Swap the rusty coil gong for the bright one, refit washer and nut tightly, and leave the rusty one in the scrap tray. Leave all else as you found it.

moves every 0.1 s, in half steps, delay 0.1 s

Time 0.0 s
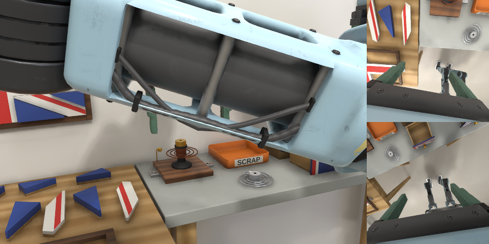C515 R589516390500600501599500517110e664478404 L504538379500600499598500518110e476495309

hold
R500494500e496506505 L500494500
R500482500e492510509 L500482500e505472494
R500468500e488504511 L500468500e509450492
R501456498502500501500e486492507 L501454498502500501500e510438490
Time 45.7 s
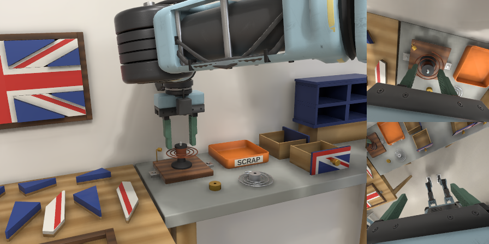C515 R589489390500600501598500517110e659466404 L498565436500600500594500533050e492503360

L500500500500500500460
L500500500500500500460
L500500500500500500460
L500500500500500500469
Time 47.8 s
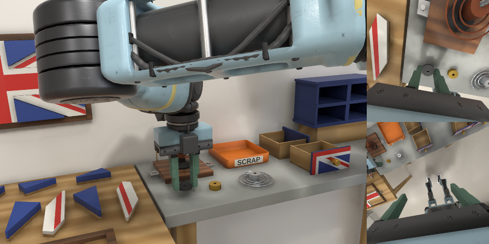C515 R589490390500600501598500517110e659466404 L500579405500600500594500533029e478505333

L500512500500500500516
L500504500
hold
hold
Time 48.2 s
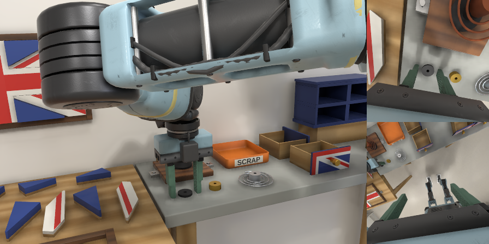C515 R589490390500600501598500517110e659466404 L500581405500600500594500533045e478506334

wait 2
L500486500
L502466501
L501438506
L500418513
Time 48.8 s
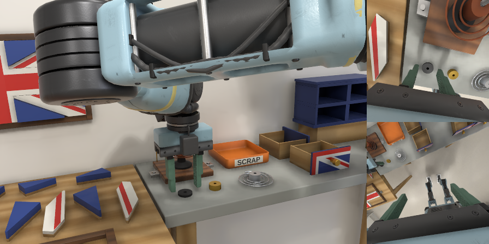C515 R589490390500600501598500517110e659466404 L501574405500600500594500533045e477503333

L497414532
L497422554e514474545
L496448580
L494474599
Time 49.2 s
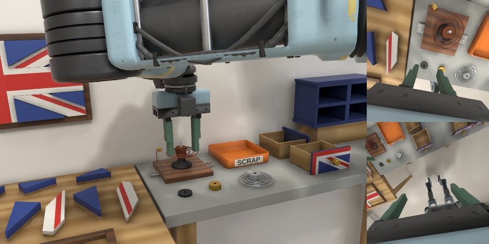C515 R589490390500600501598500517110e659466404 L500558417500600500594500533045e480499342

L493496606
L494512601
L496534564
L498550522
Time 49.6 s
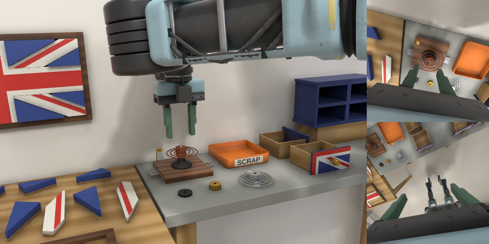C515 R589490390500600501598500517110e659466404 L499560436501600500594500533045e492501360

L497550500
L498538499e503508500
L500520500e502502501
hold
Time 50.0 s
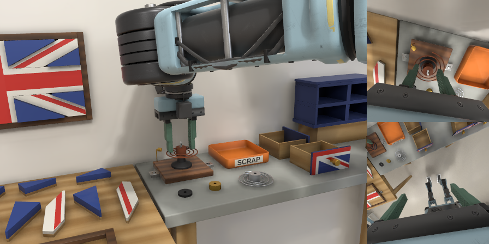C515 R589489390500600501598500517110e659466404 L498568436500600500594500533045e493503360

hold
L498500499500500500460
L498500499500500500460
L500500500500500500463
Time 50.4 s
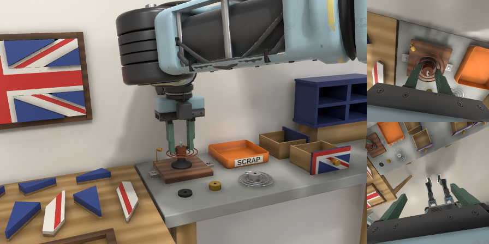C515 R589489390500600501598500517110e659466404 L498568436500600500594500533026e493504360

hold
hold
L500500500
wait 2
L500488500
L500474500
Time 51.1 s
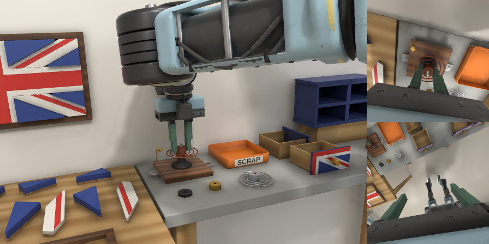C515 R589490390500600501598500517110e659466404 L498567436500600500594500533025e493503360

L500452500
L504438501
L518442510
L537458518
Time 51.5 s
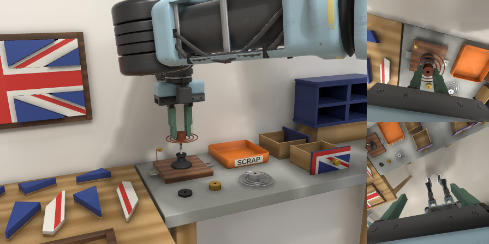C515 R589489390500600501598500517110e659466404 L500556437500600500594500533025e492499360

L563476531
L582488542e544490547
L591496544e553492552
L591500544e559498551
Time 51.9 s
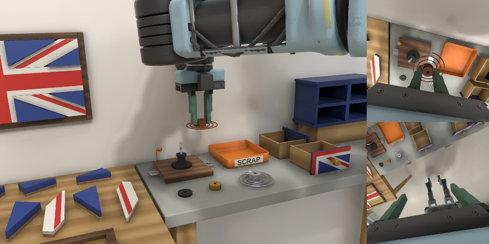C515 R589490390500600501598500517110e659466404 L516552445500600500594500533025e501497369

L588516544e564506548
L579532539
L563548531
L540556520
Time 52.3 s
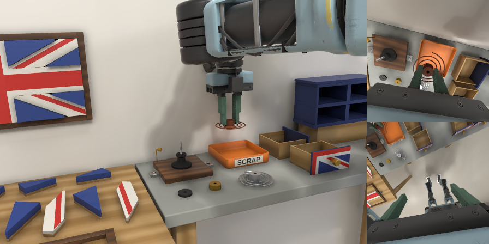C515 R589490390500600501598500517110e659466404 L533559453500600500594500533025e515500379

L519548508
L507532504
L500516500
L500504500
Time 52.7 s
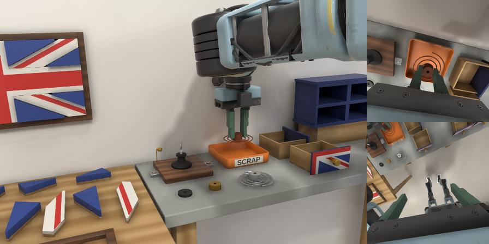C515 R589490390500600501598500517110e659466404 L536567455500600500594500533025e518504380

hold
hold
L500508500
L499518502
L499532502
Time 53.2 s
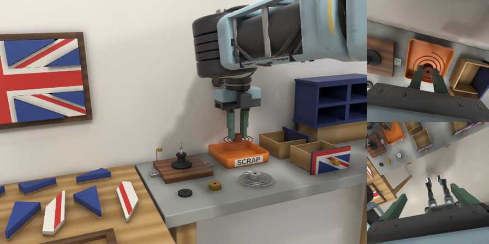C515 R589489390500600501598500517110e659466404 L536568455500600500594500533025e519505380

L500542500
L500540500
L500530500
L500518500
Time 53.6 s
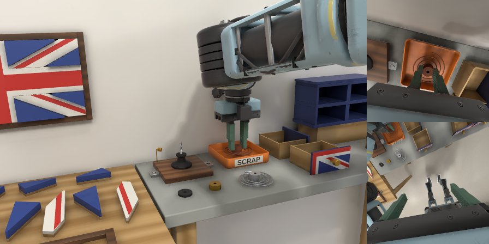C515 R589490390500600501598500517110e659466404 L536576455500600500594500533025e521509380

L500510500500500500521
L500504500
hold
hold
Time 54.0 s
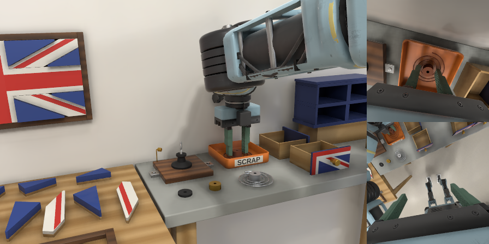C515 R589489390500600501598500517110e659466404 L536578455500600500594500533046e521510380

hold
hold
L500486500500500500504
L500472497
L501458486e471474492
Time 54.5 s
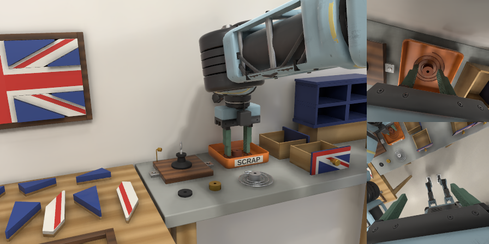C515 R589490390500600501598500517110e659466404 L536576455500600500594500533050e520509380

L503456468
L506468445
L508484424
L510496412
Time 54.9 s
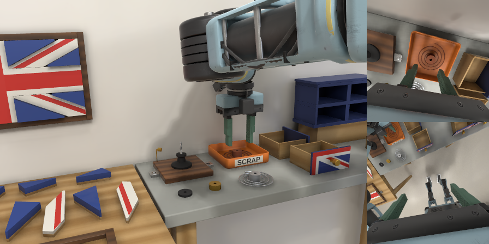C515 R589490390500600501598500517110e659466404 L537569446500600500594500533050e507505373

L510500410e437496448
L510502412
L510504415
L508508434
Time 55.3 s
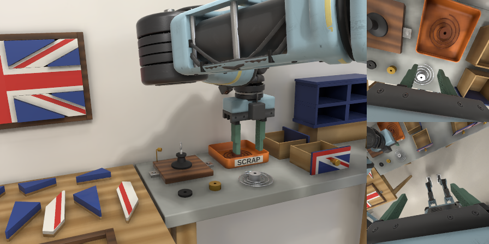C515 R589490390500600501598500517110e659466404 L539568426500600501594500533050e495505362

L506508458
L504506480
hold
hold
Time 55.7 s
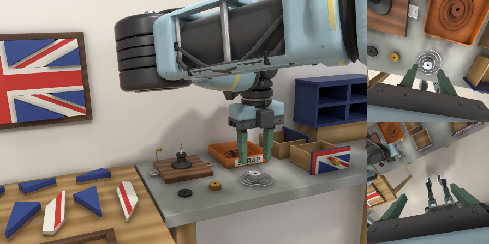C515 R589490390500600501598500517110e659466404 L540569418500600500594500533050e492506358

hold
L502508501500500500493
L502518501
L500532500
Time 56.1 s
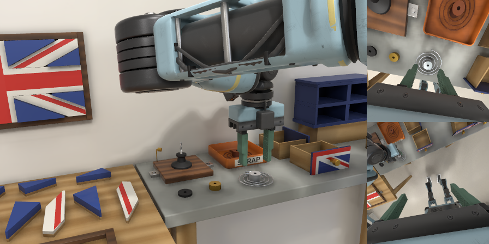C515 R589489390500600501598500517110e659466404 L540571418500600500594500533043e492507359

L500542500
L500536500
L500524500
L499510502
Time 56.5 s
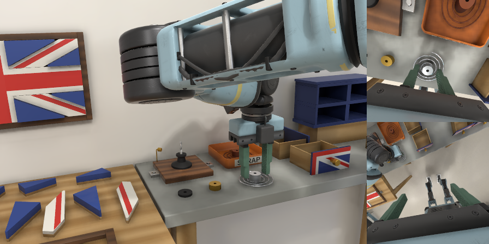C515 R589490390500600501598500517110e659466404 L540579418500600500594500533043e493510359

hold
L500500500
L500500500500500500460
L500500500500500500460
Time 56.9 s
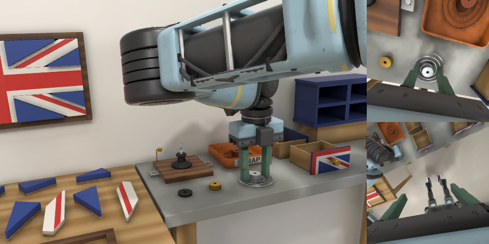C515 R589489390500600501598500517110e659466404 L540579419500600500594500533033e493510359

L500500500500500500467
hold
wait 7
L500486500
L500468500e496478502
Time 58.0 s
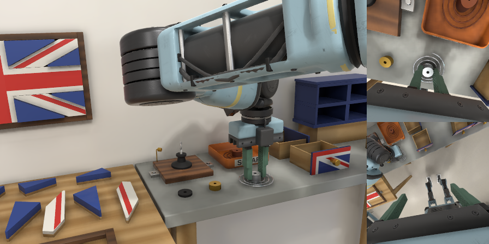C515 R589490390500600501598500517110e659466404 L540579418500600500594500533025e493510359

L500438500
L496416502
L471412513
L441422524
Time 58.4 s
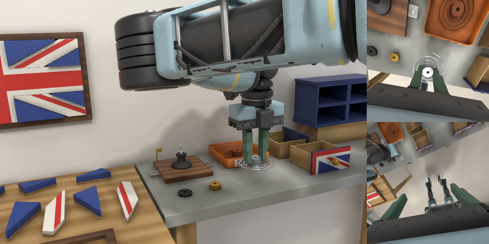C515 R589489390500600501598500517110e659466404 L539564419500600500594500533025e491503358

L415446534
L405472541
L399490544e497488497
L399498544e502490504
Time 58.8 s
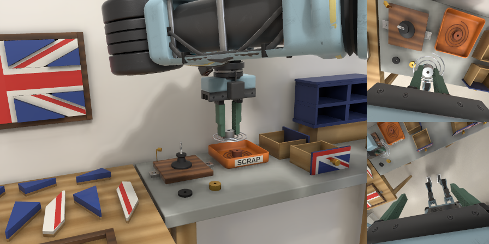C515 R589490390500600501598500517110e659466404 L521555427501600500594499533025e489499357

L405504541e507496511
L416512537
L440518526
L469520513
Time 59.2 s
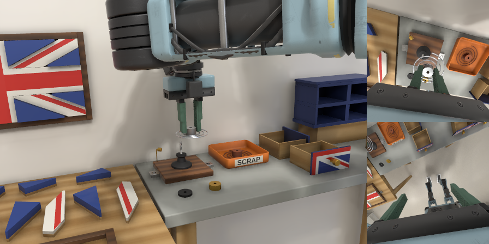C515 R589490390500600501598500517110e659466404 L501556435501600500594499533025e491499359

L491514505
L499504502
hold
hold
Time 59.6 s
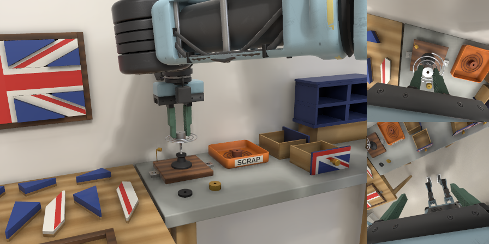C515 R589489390500600501598500517110e659466404 L498558436500600500594500533025e492500360

L502502501
L502506501
L500510500
L500510500
L500510500
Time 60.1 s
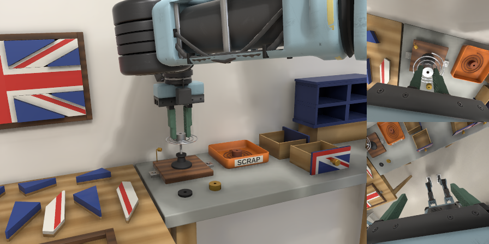C515 R589490390500600501598500517110e659466404 L498560436500600500594500533025e492501360

L500510500
L500512500
L500512500
L500510500
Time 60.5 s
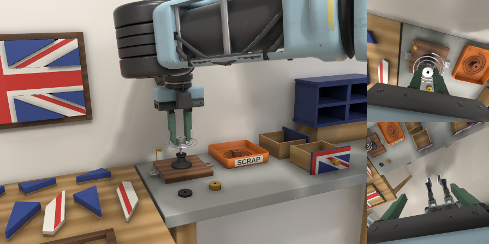C515 R589490390500600501598500517110e659466404 L498563436500600500594500533025e492502360

L500508500
L500510500
L500510500
L500510500
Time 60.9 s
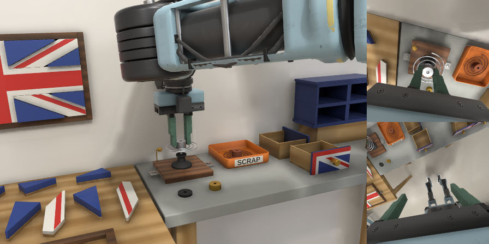C515 R589490390500600501598500517110e659466404 L498565437500600500594500533025e492503360

L500510500
L500512500
L500510500
L500508500500500500521
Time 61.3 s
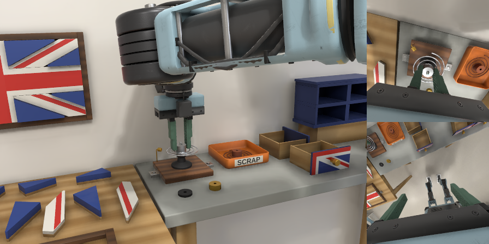C515 R589490390500600501598500517110e659466404 L498567437500600500594500533025e493504360

hold
hold
hold
hold
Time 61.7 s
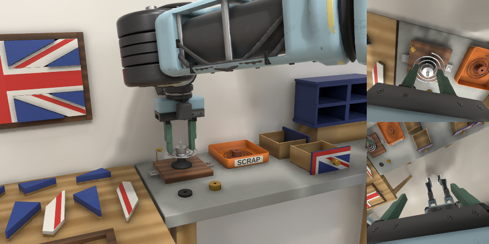C515 R589490390500600501598500517110e659466404 L498568437500600500594500533046e493504360

hold
L500488500500500500504
L500476500
L500460500
L501454493
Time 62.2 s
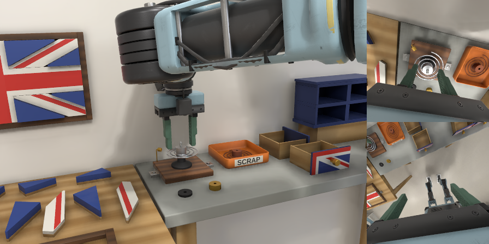C515 R589490390500600501598500517110e659466404 L498563437500600500594500533050e492502360

L502464466e473478467
L505480434e456484440
L504492413e450492425
L506502404
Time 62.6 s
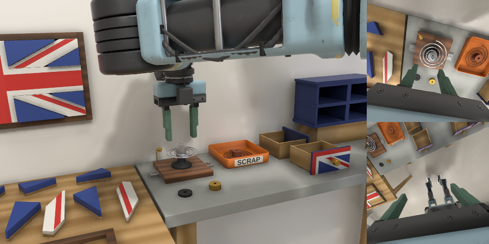C515 R589489390500600501598500517110e659466404 L499557424500600500594500533050e484499349

L505520409
L505538419
L504554441
L504564464
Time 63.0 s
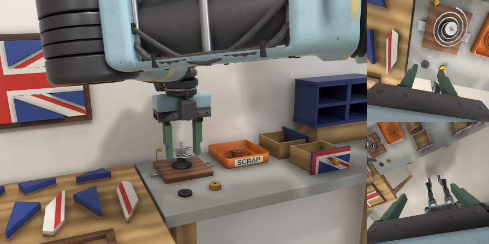C515 R589490390500600501598500517110e659466404 L500565407500600500594500533050e477501334

L501552483
L499534494
L500516500
L500506500
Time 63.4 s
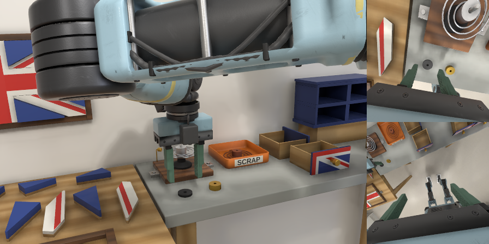C515 R589490390500600501598500517110e659466404 L501573405500600500594500533050e477503333

hold
hold
L500514500500500500493
L499530502
L499538502e504508508
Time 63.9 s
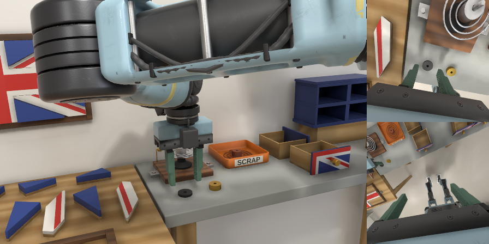C515 R589489390500600501598500517110e659466404 L500576405500600500594500533043e478505333

L500534500e502504507
L500520500
hold
hold
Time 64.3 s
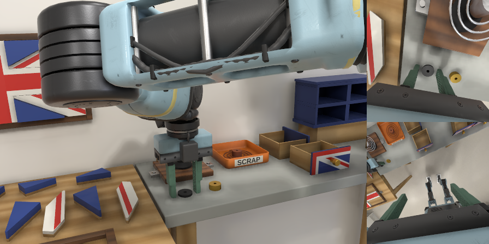C515 R589489390500600501598500517110e659466404 L500581405500600500594500533043e478505334

L500500500500500500460
L500500500500500500460
L500500500500500500460
L501500498500500500470
